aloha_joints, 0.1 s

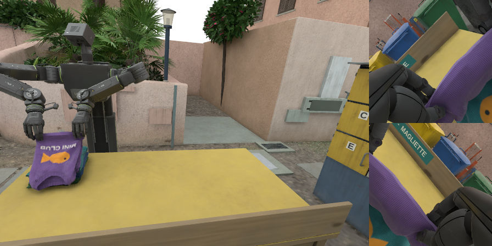R joints 102 44 -119 121 36 -53 84, 522 -128 959, 16 5 -99, 94 29 16, 1, tips 16 32 104, 18 47 106, 6 45 106, -11 39 103, -23 40 92. L joints 104 26 -120 120 39 -70 110, 502 21 959, 16 -1 -99, -99 5 -16, 2, tips 18 -32 104, 21 -48 106, 4 -46 106, -11 -40 102, -23 -41 92. Torso joints 732. Base. Camera 1374 327 1329, -92 22 -32, 21 98 7
[1.814, 0.455, -2.099, 2.103, 0.672, -1.225, 1.926, 0.03, 0.018, -0.032, 0.104, 0.021, -0.048, 0.106, 0.004, -0.046, 0.106, -0.011, -0.040, 0.102, -0.023, -0.041, 0.092, 1.788, 0.772, -2.078, 2.110, 0.637, -0.922, 1.461, 0.02, 0.016, 0.032, 0.104, 0.018, 0.047, 0.106, 0.006, 0.045, 0.106, -0.011, 0.039, 0.103, -0.023, 0.040, 0.092, 0.732, 0.000, 0.000, 0.000]

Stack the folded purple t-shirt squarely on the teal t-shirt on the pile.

[1.777, 0.429, -2.134, 2.168, 0.574, -1.300, 2.030, 0.00, 0.017, -0.059, 0.090, 0.016, -0.031, 0.099, 0.004, -0.037, 0.101, -0.011, -0.039, 0.102, -0.023, -0.041, 0.092, 1.720, 0.815, -2.081, 2.192, 0.486, -0.970, 1.539, 0.00, 0.017, 0.064, 0.085, 0.016, 0.024, 0.095, 0.004, 0.032, 0.099, -0.010, 0.038, 0.102, -0.023, 0.040, 0.092, 0.732, 0.000, 0.000, 0.000]
